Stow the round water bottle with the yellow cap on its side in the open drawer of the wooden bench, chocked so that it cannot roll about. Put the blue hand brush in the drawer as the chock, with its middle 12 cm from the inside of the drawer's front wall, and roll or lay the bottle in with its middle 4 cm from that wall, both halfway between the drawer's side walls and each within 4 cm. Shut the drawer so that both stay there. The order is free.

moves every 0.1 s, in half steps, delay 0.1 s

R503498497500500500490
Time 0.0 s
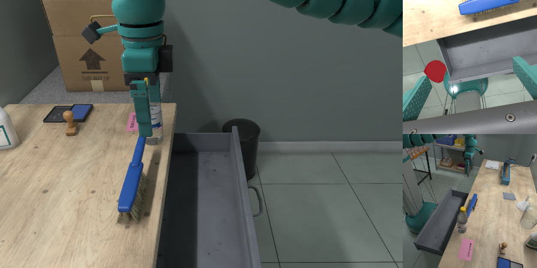C533 R472571372500600500501500600110e523513390

R498494495499498503500
R489490490494498507500
R478484486489496514500
R469476479483494521500
R457468477477492528500
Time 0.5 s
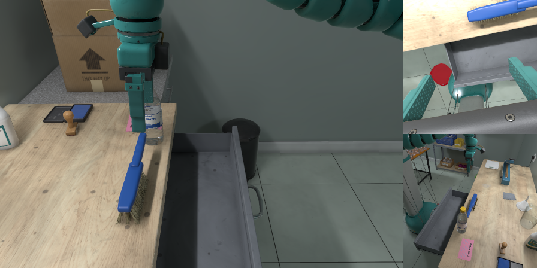C533 R467568370491599492497508600100e524514392

R447460475470492537500
R448456481471494539500
R461464491477498532500e503574501
R467470495482500528500e497578484
R468474497482500528500e500570485
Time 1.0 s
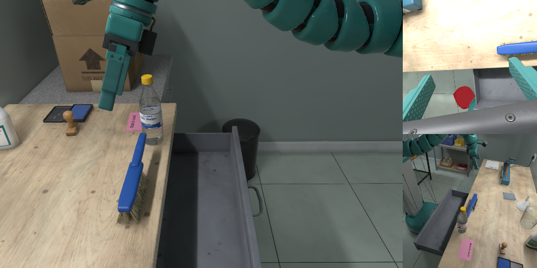C533 R457559366467590472488525596100e526522396

R470474502483500527500e505552491
R474472509484502529500e503554483
R477478517485504531500e507560475
R478478520485506531500e507556477
R479476531486510532500e504558474
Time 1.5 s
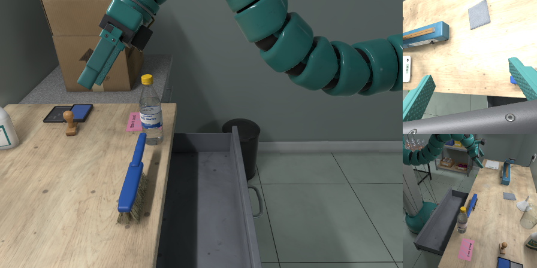C533 R448552370443571459481537591100e527541391

R483482547486514537500e503572468
R488492562486518539500e506584478
R496506576490522537500e512592488
R507518586494526536500
R518532590498530531500
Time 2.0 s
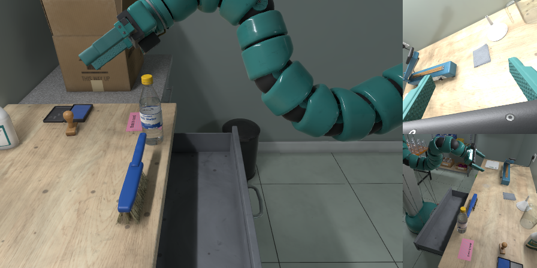C533 R446552388417543465483541590100e530562386

R523542592501530528500
R527550586505528522500
R533558586507530516500
R537566578509528511500
R538566577513528510500
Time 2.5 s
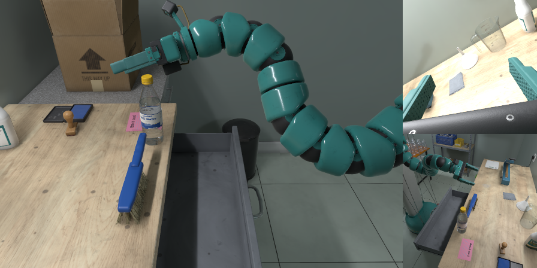C533 R452564410405528488498536593100e539579384

R539570573514526507500
R541574569515526504500e542566490
R543576568516526502500e542564490
R544578566518526501500e543564494
R547578562519524498500
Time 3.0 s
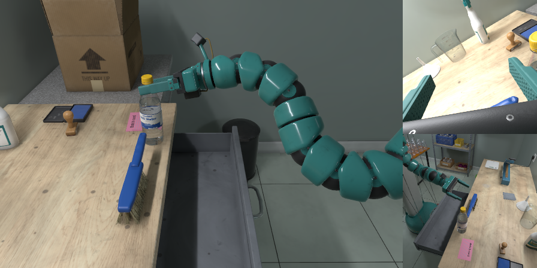C533 R463584429404524513519523595100e550597382

R547576558521524497500
R545572552520522496500
R540562546518518496500
R531550536516516497500
R527542527512514497500
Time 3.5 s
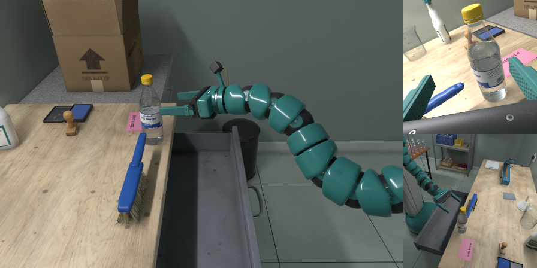C533 R474603444409522535537506593100e563612382

R521528517510510498500
R515516513506506499500
R507506506
hold
hold
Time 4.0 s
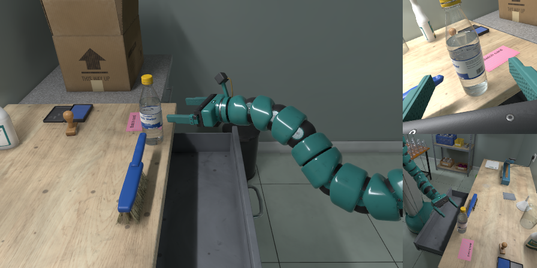C533 R477609448411521542543500590100e567617382

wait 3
R503496497
hold
R503496497
hold
hold
R494500501502500499488
R486504502
R472510506
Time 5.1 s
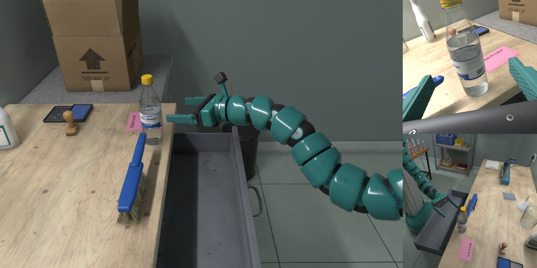C533 R476609448412521542543500590100e567617382

R461514511
R452518515
R446520517
R447518519
R452516519
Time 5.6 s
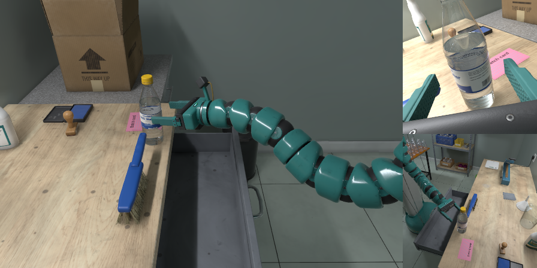C533 R464613452412520542543500590088e560616387

R462512517
R471508513
R482506508
R489504505
R496500502
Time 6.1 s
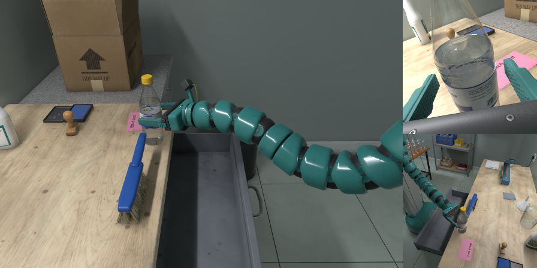C533 R454617456412521542543500590088e554614394

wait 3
R501496497500500500494
hold
hold
R502498499500500500494
hold
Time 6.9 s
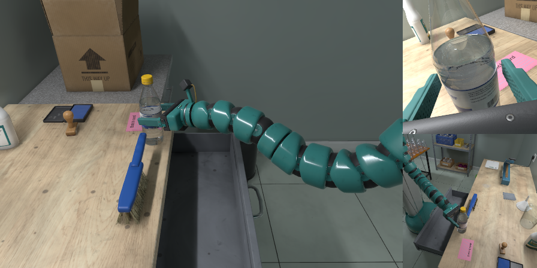C533 R454617456412521542543500590082e553614394

R502496499501500502494
hold
R503498497500500500494
hold
R501498497500500500494
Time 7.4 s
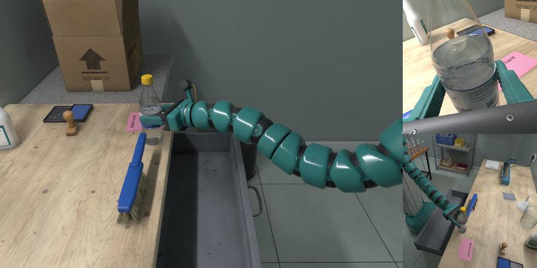C533 R454617456412521542543500590065e554614394

hold
R501496497500500500494
hold
R501498497500500500494
hold
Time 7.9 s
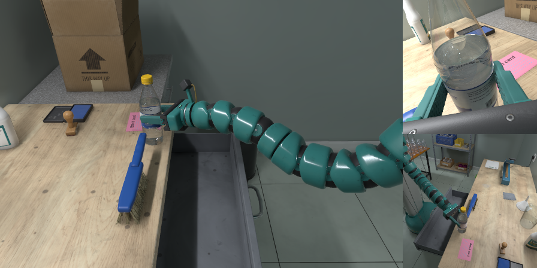C533 R454617456412521542543500590057e553614394

R502498499500500500494
R502496499
R505492496
R508486494498502501504
R517476490495504498500
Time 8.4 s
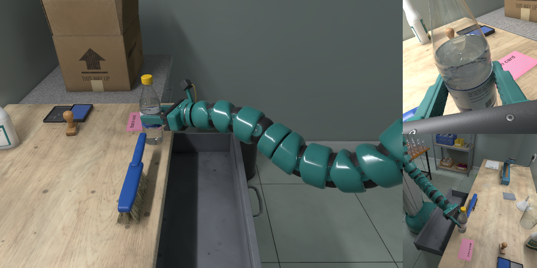C533 R454617456412521542543500590056e554614394

R529472487491506495500e494478467
R546474480485510491500
R561476475479514487500
R573488468470518482500
R581500464465524480500
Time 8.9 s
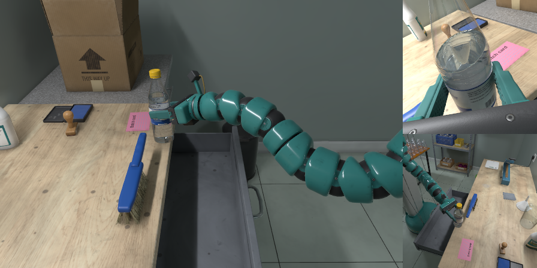C533 R464612452417533545549507587055e553608383

R579516461462526478500
R573528457460528474500
R558538453457528473500
R545544449456528474500
R536548449456528474500
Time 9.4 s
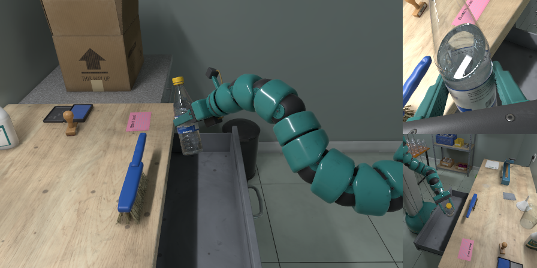C533 R483617442438564545570521568055e550597370

R533548446457526473500
R530548445457526473500
R530550445455528472500e470468511
R530548445456528474500e472464515
R528544444457526473500e474472525
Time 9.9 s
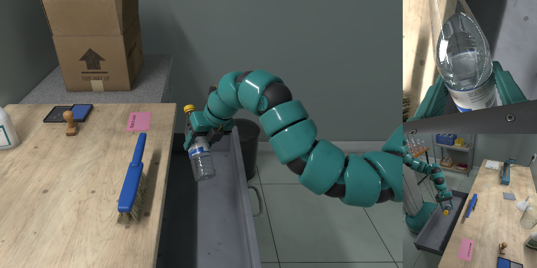C533 R492632428470593523591521535055e541589370

R529544446459526472500e479486538
R528548448460526469500e484494548
R530552454465524470500e490496551
R528552459469520470500
R526554465474516470500
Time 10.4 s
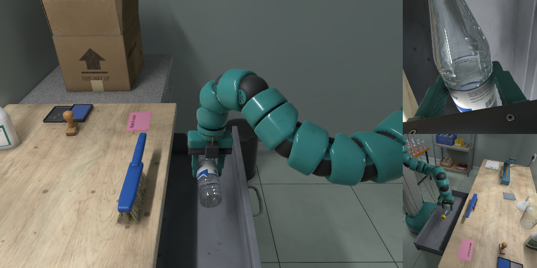C533 R498645416495600496599505510055e538587378

R525558472481512471500
R523560479487510475500e502516565
R522560486490506478500
R522550490493504484500
R519538494497502488500e505506546
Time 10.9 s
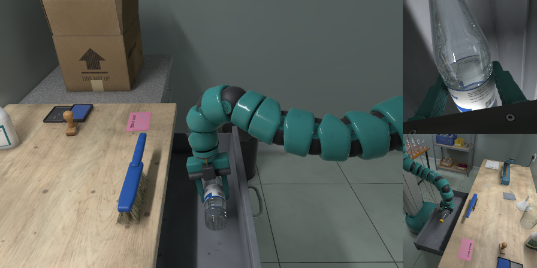C533 R504662410519596481598481500055e538591394

R513526499499500494500e504496544
R508516499498500496500e504496533
R508508499e501500522
Re499500512
R501494497
